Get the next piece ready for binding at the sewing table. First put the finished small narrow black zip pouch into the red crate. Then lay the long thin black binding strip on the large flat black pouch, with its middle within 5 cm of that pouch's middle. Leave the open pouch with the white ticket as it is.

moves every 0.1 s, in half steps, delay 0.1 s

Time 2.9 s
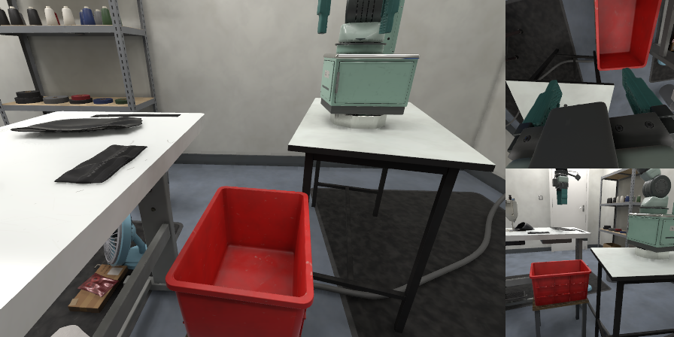C524 R543493375500600500400500506094e570395441

hold
R496502499
R487506500497502500500
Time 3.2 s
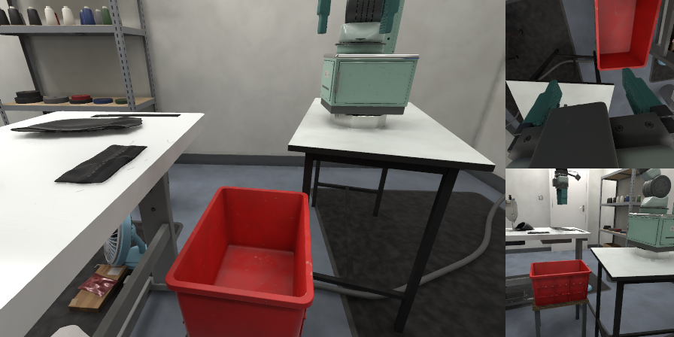C524 R543493375500600500400500506094e570395441

R474510501494504501500
R460516500493506502500
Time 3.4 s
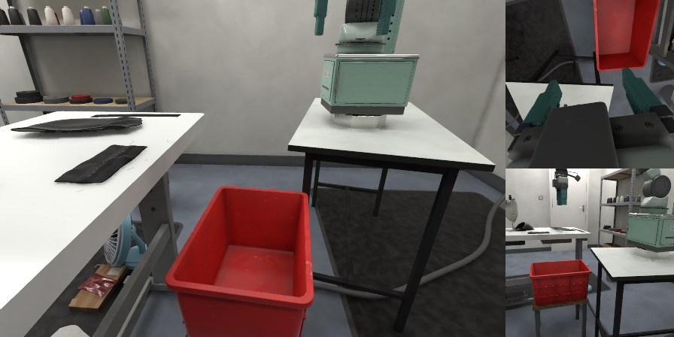C524 R540494375500600498400500507094e569395441

R442524501489508504500
R429528501486510505500
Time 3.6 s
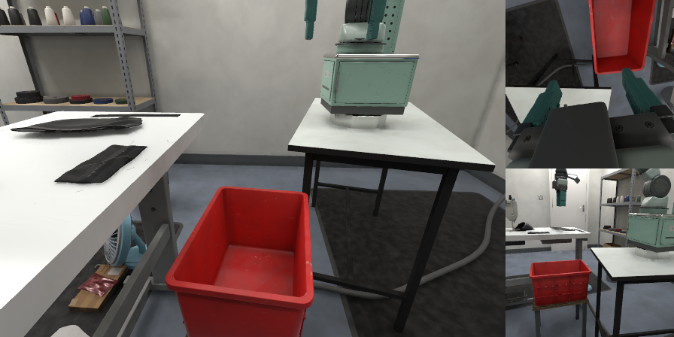C524 R536496375499600496400499509094e568396441

R416532501486512505500
R403536502484514505500
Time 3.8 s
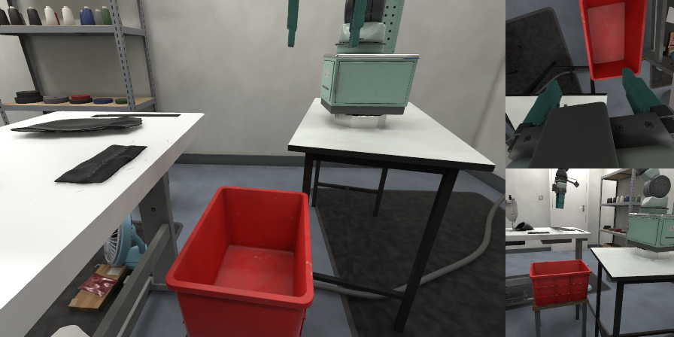C524 R525500375496599490401498515094e562398441

R395536503481516505500
R395534503482516507500
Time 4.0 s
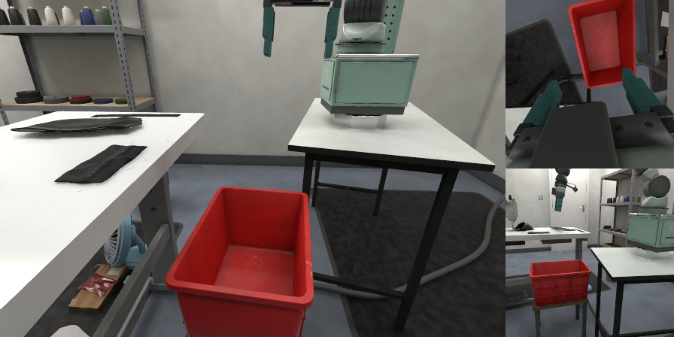C524 R517503375494599485402497519094e559400441

R392534503481514508500
R396534504481514508500
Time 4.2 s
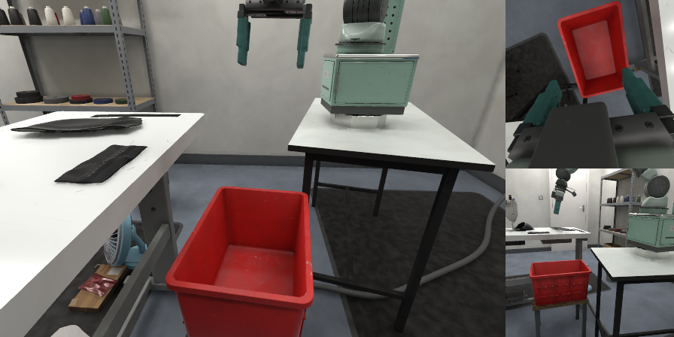C524 R505507375491597479403496525094e553403441

R395532505481514505500
R392530506481514505500
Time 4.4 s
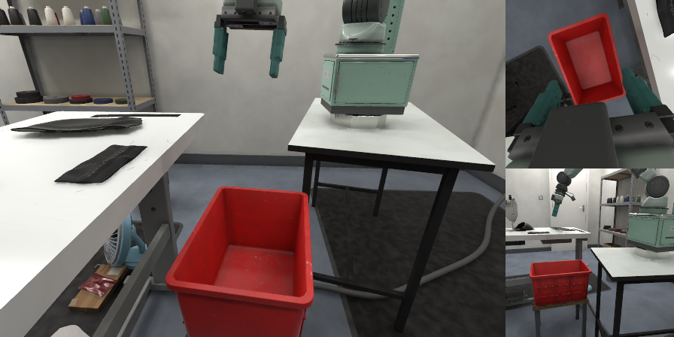C524 R491511376486595471405496532094e543408443

R388528508482516507500
R390528509482516507500
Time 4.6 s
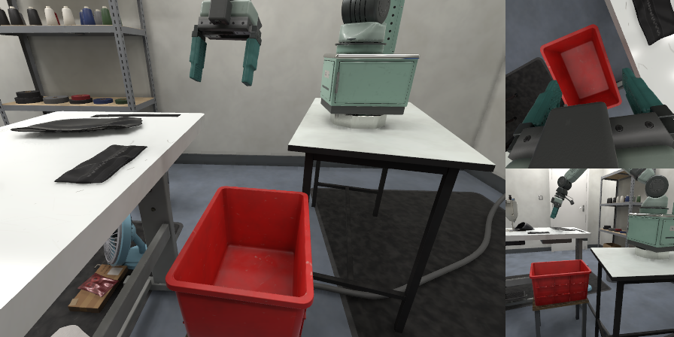C524 R482513377484593467407496536094e539411444

R393526509480514507500
R392524510480514507500
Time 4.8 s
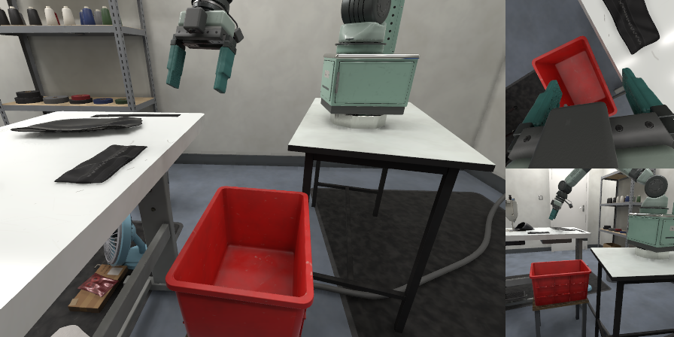C524 R470516378480590462409497541094e533416446

R393522511482514507500
R403520512485514506500
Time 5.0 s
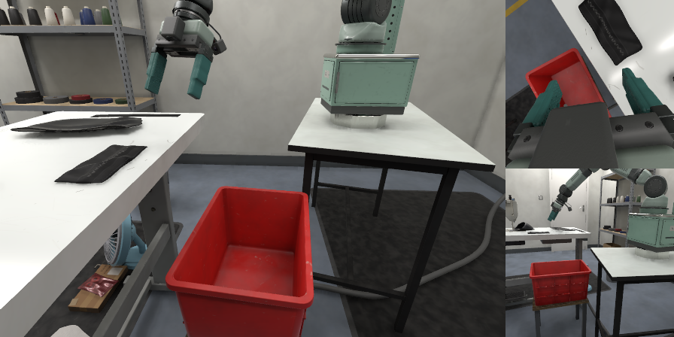C524 R458519379475587457411498546094e526422449

R417516510486512505500
R434512507488508503500
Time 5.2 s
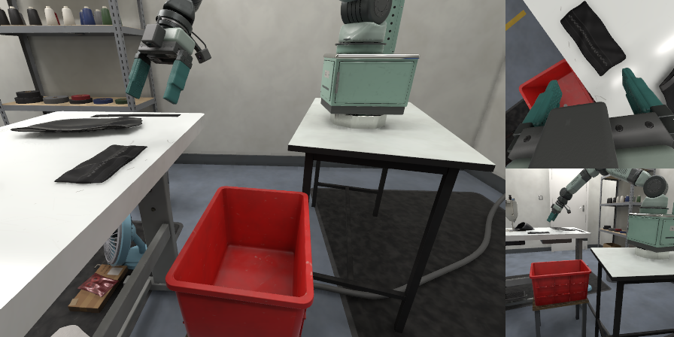C524 R446521380471583453414499552094e518431452

R452510506490506503500
R471506505495504504500
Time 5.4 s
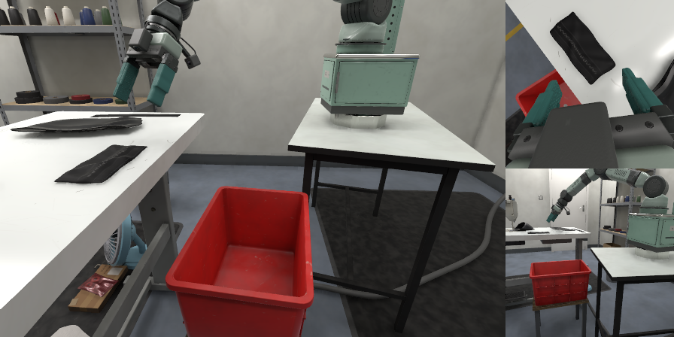C524 R442522381469582451415500553094e517434453

R483502502
hold
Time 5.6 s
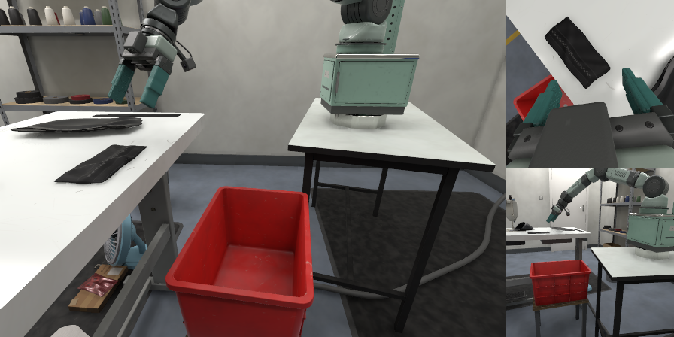C524 R439523382468581450416500554094e515436454

hold
hold
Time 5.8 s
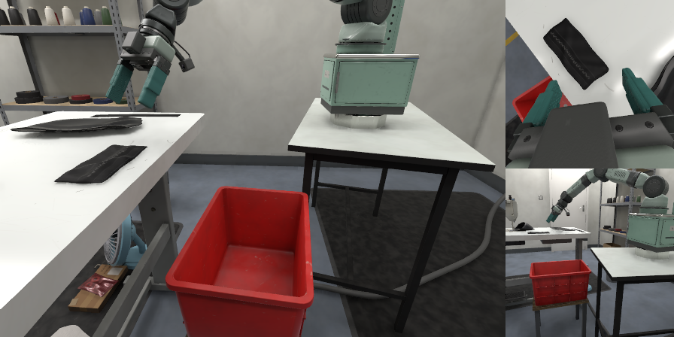C524 R438523382468580450416500554094e515437454

R500500500
hold
R500502500
R498510496
R496520489
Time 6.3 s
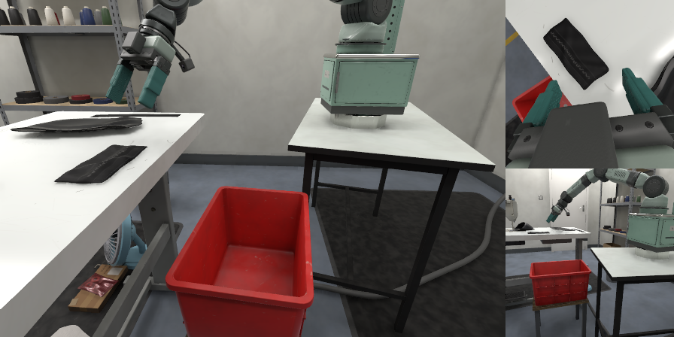C524 R438523382468580450416500554094e515437454

R491536483498498499500
R487550477497496500500
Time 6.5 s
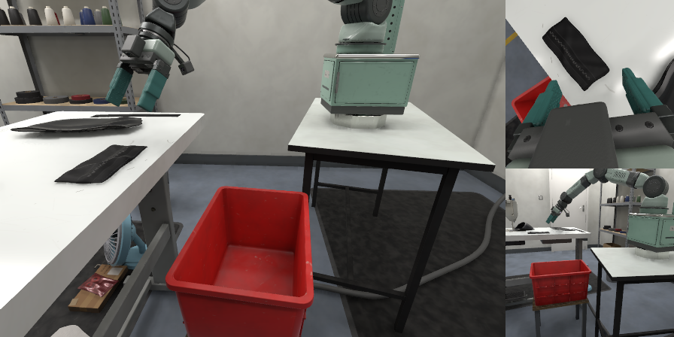C524 R438525380468580450416500554094e514440453

R485554476499494502500
R488552476
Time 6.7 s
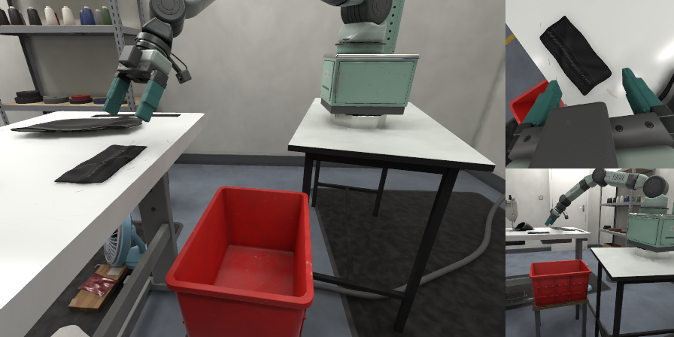C524 R437530378469580449415500553094e513447452

R489544481
R492536484
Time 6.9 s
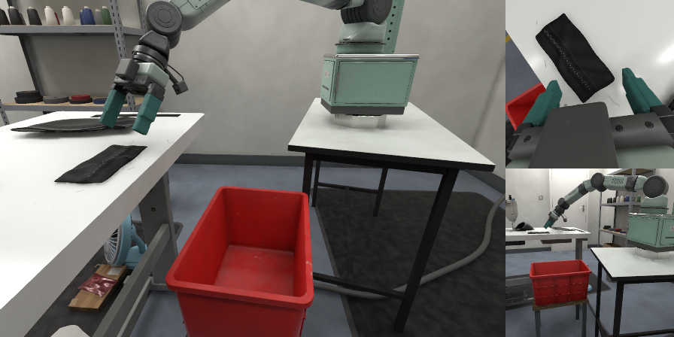C524 R435536376469580449414500551094e513455450

R491530486
R493526490
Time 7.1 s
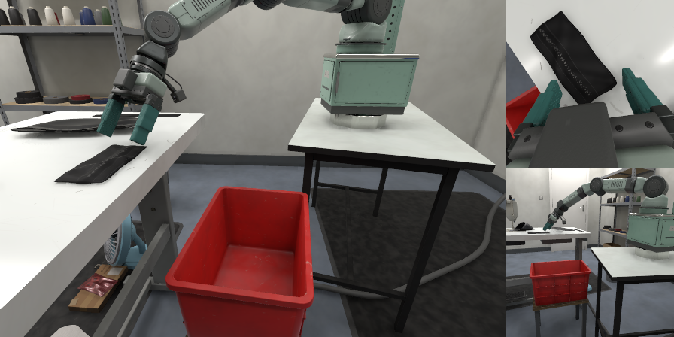C524 R434540374469580449414500551094e513461448

R496518492499498502500
R496510495
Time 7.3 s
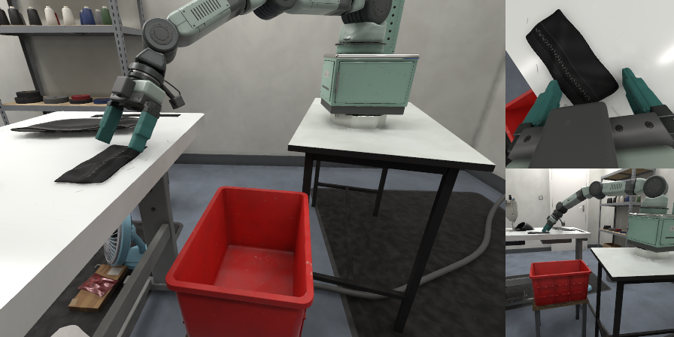C524 R433543373469580449414500551094e513467447

R498506499500500500500
hold
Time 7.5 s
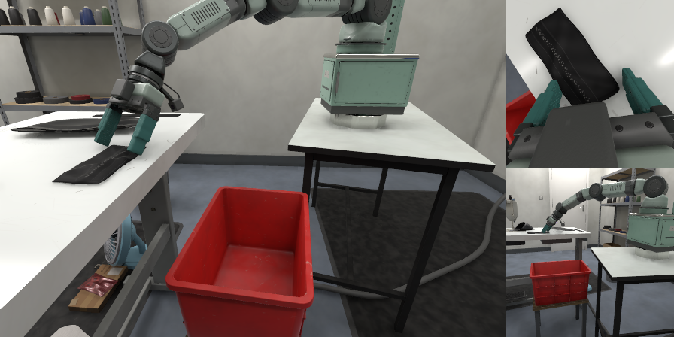C524 R433543372469580448414500551094e514469447

hold
R502506501502500501460
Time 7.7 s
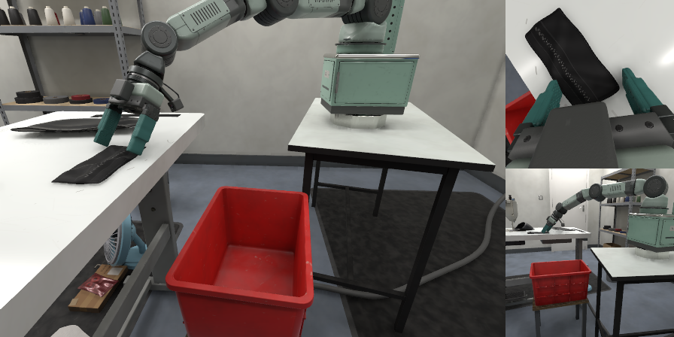C524 R433544372469580448414500551094e514470447

R502506501502500501460
R502506501502500501460
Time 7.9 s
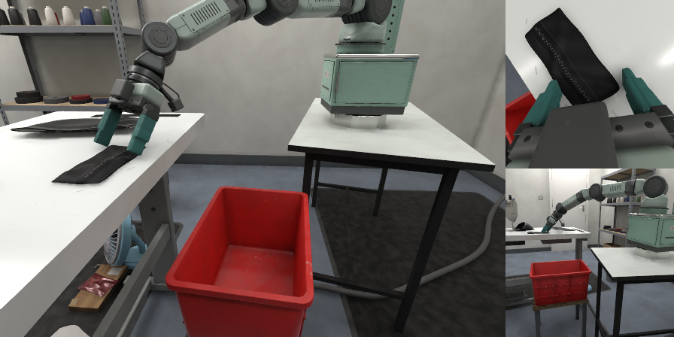C524 R433544372469580448414500551090e514469447

R500506500502500501490
R500506500503500500490
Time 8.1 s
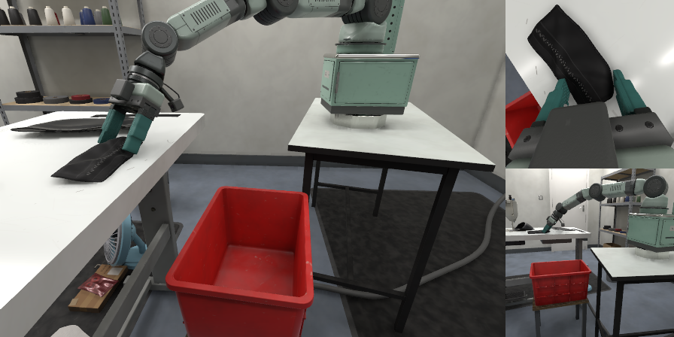C524 R433543372469579448414500551061e514469447

R502506501501500498490
R502506501500500500490
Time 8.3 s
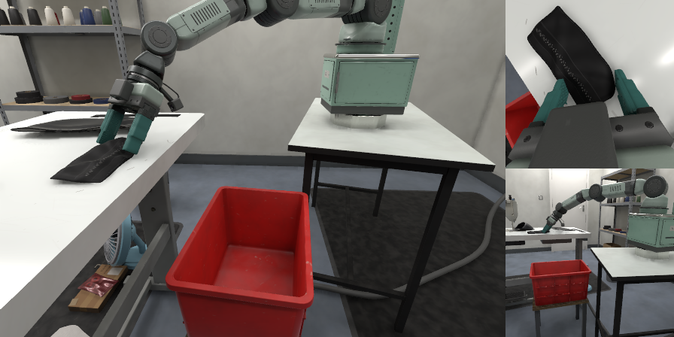C524 R433544372470580448414500551073e514470447

R502506501502500501490
R502506501502500501490
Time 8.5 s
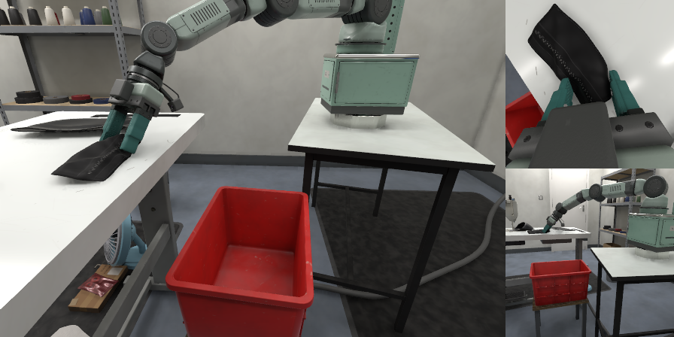C524 R433544372469579448414501551056e514470447

R502506501502500501490
R502506501502500501490
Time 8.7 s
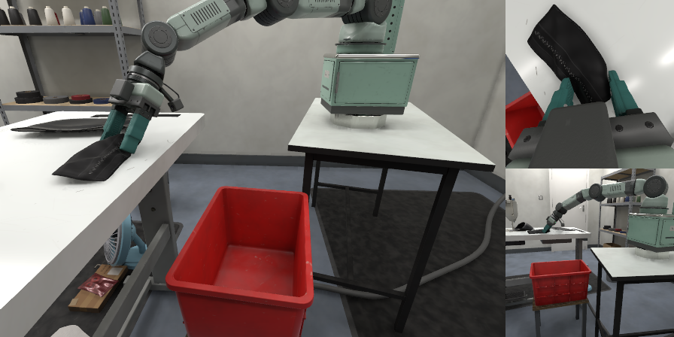C524 R433544372469579448414500551059e514470447

R502506501503498500490
R500506503501500498490
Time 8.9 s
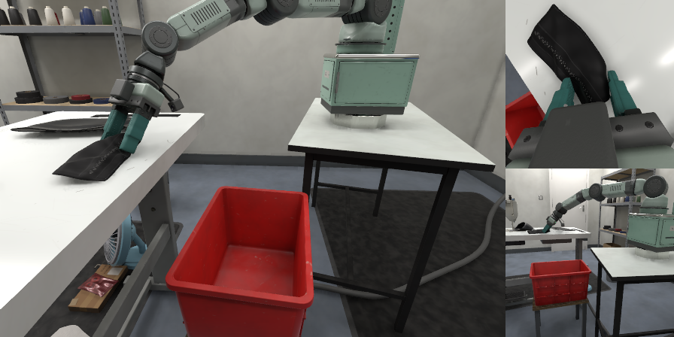C524 R433543372469580448414500551047e514469447

R500506503500500500490
R502506501502500501490
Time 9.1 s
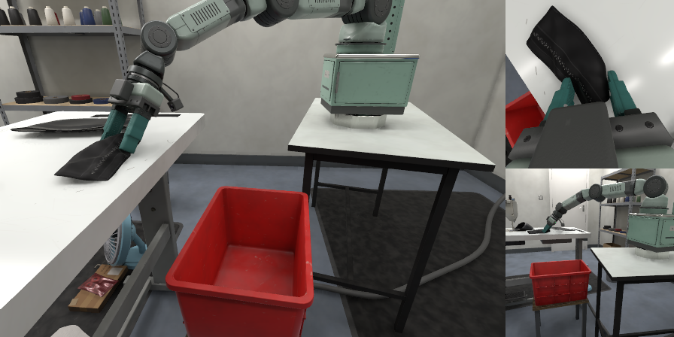C524 R433544372470580448414501551051e514470447

R502506501502500501490
R502506501501500498490
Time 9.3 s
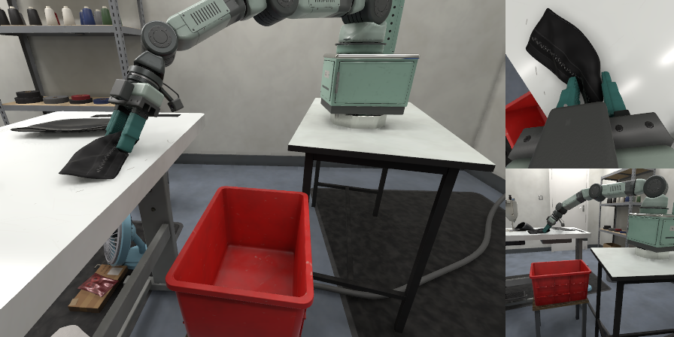C524 R433543372469580448414500551038e514470447

R502506501501500498490
R502506501502500501490
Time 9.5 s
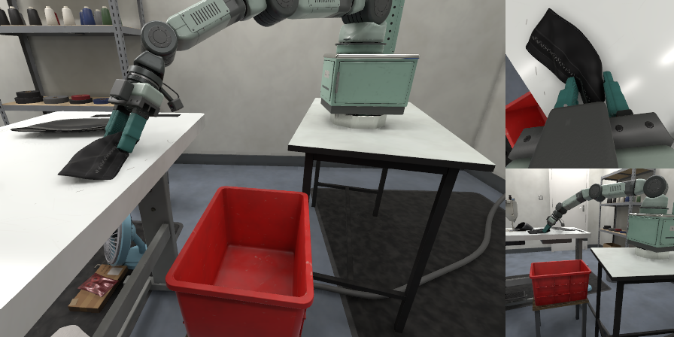C524 R433543372470580448414501551033e514470447

R502506501502500501490
R502504501500500500490
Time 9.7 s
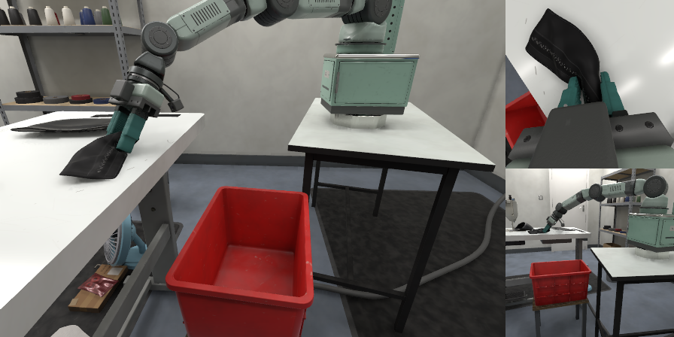C524 R433544372469580448414500551033e514470447

R502504501500500500490
R503504500501500498490
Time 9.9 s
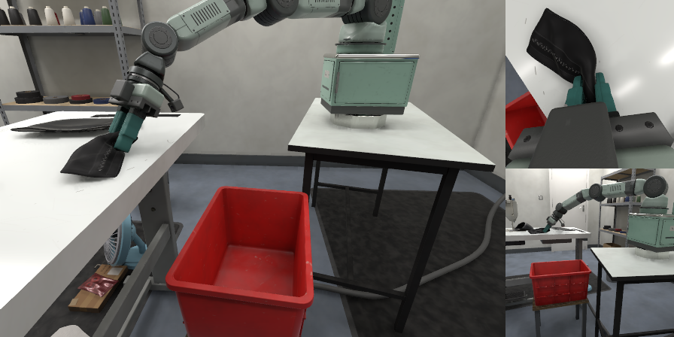C524 R433544372469580448414500551023e514469447

R499504502500500500490
R499504502500500500490
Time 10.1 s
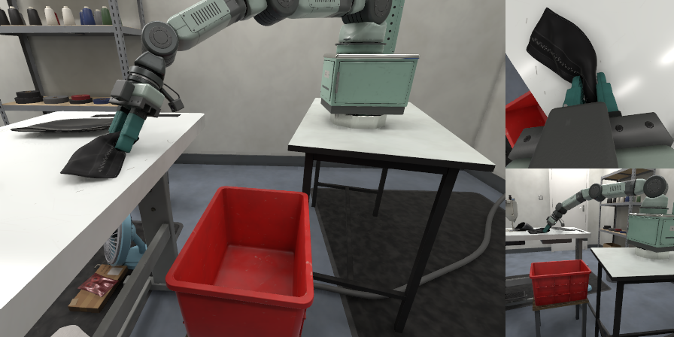C524 R433544372469580448414500551018e514470447

R503504500500500500494
R503504500500500500493
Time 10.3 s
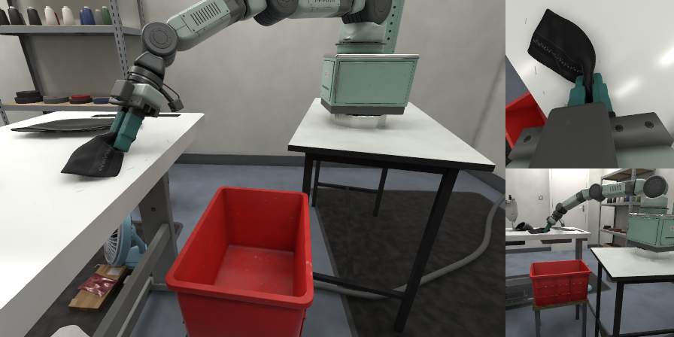C524 R433544372469580448414500551013e514470447

R503504500501500498493
R500504500501498498494
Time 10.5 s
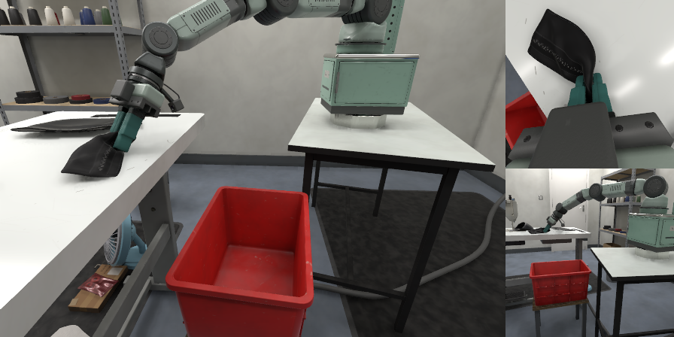C524 R433544372469579448414500551008e514469447

hold
R501504498500500500500
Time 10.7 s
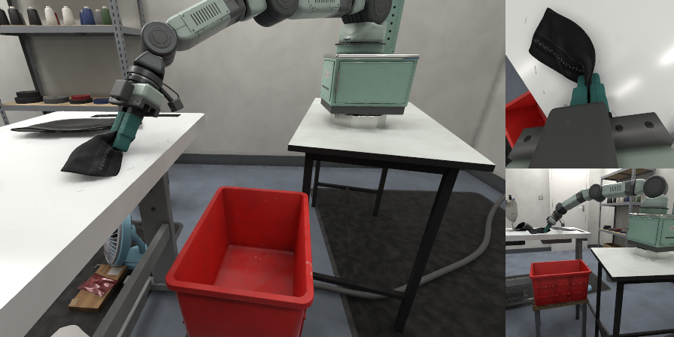C524 R433544372470580448414500550008e514470447

hold
hold
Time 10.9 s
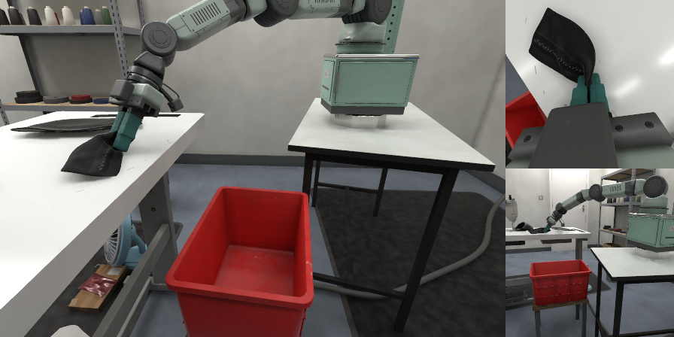C524 R433544372470580448414500551008e514470447

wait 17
R503502500
R503492500
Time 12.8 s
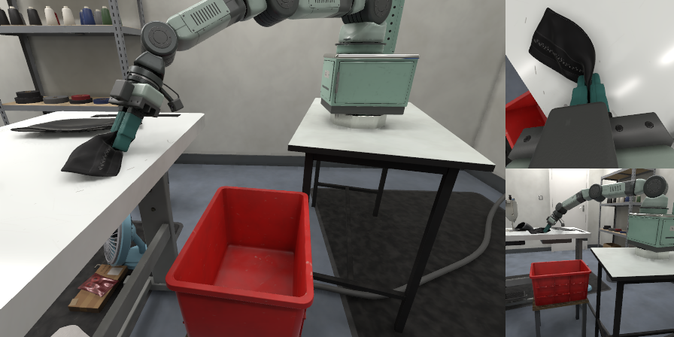C524 R433544372469580448414500551008e514470447

R507476500
R510450500
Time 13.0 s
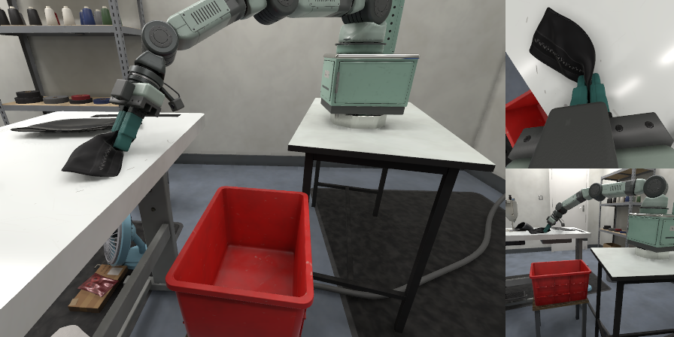C524 R434543372470580448414500551008e514469447

R514434501
R516426502
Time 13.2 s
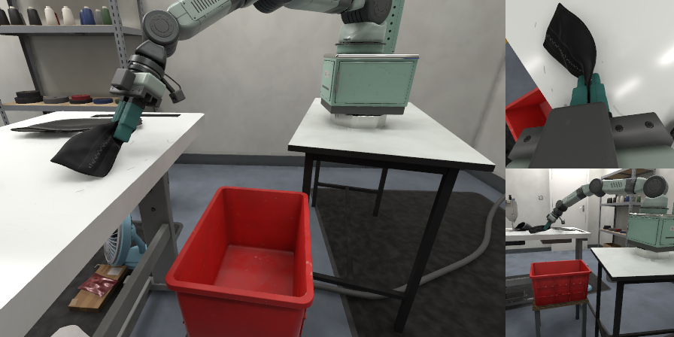C524 R435537372470580448414500551008e513462448

R516432502
R513448503
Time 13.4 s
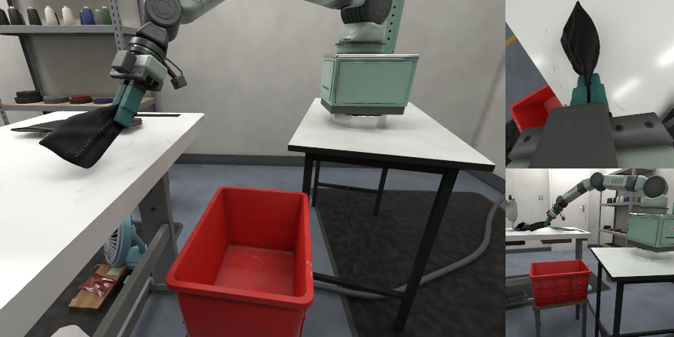C524 R437529372469580448414500551008e514453448

R509468502
R502484501
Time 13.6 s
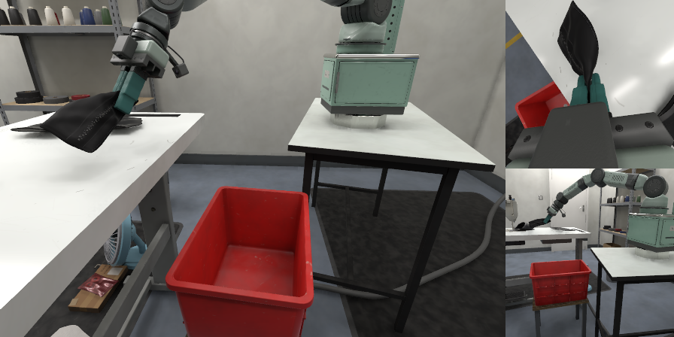C524 R438524372470580448414500551008e515446449

R500496500
hold
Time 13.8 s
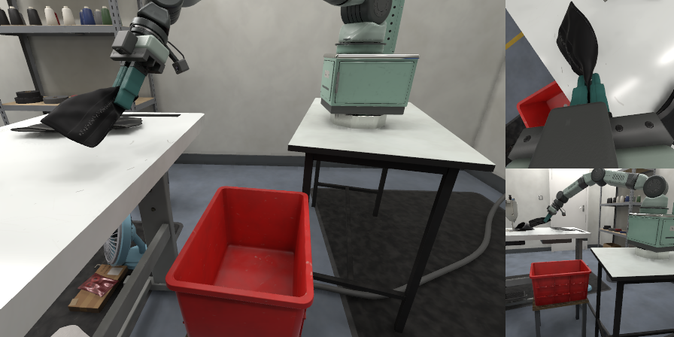C524 R438523373470580448414500551008e515444449

hold
hold
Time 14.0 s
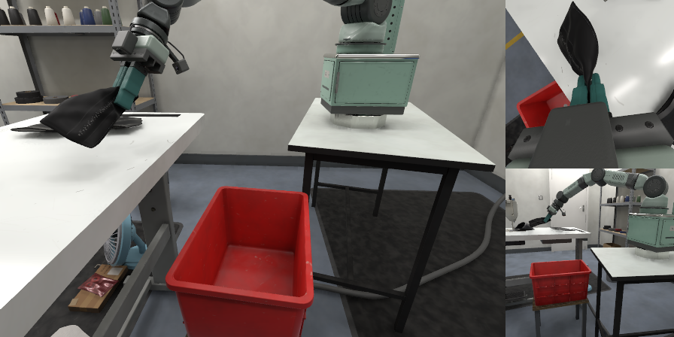C524 R438523372470580448414500551008e515444449

hold
hold
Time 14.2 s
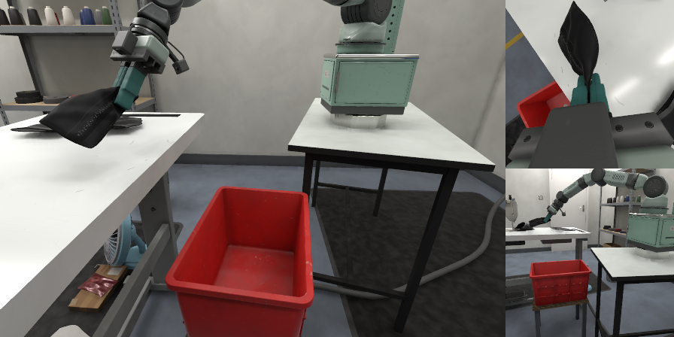C524 R438523372470580448414500551008e515445449

hold
R509498502
R519498502503500500500
R533494503504500498500
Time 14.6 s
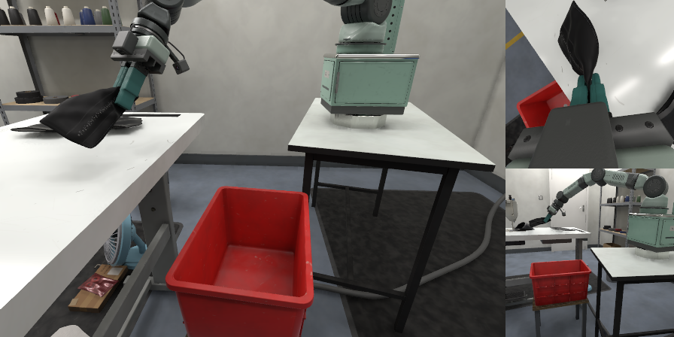C524 R439523373470580448414500551008e515444450

R550492503507500498500
R569488505507500498500
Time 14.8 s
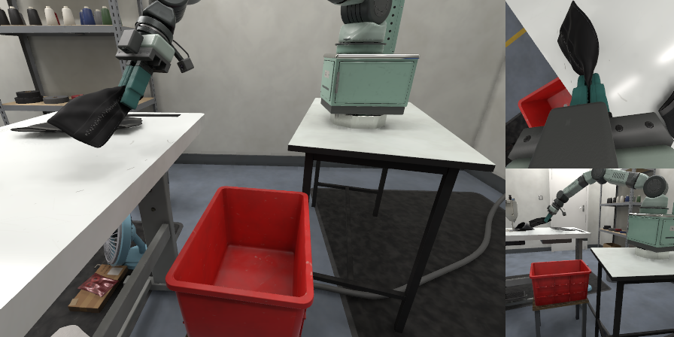C524 R442523373470581449414500551008e517440449

R585488507510500497500
R597486508511500496500
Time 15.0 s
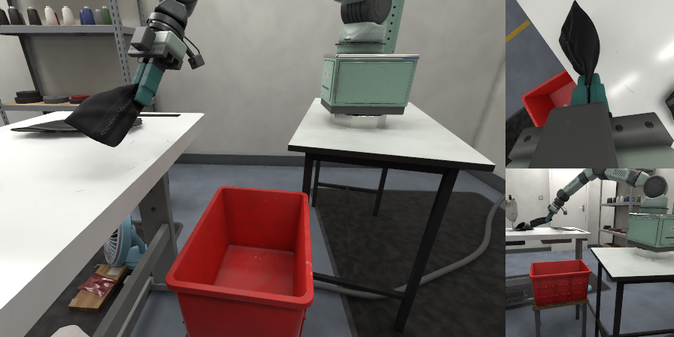C524 R449521373471582451414499551008e520433449

R601488509512498494500
R598498510512498494500
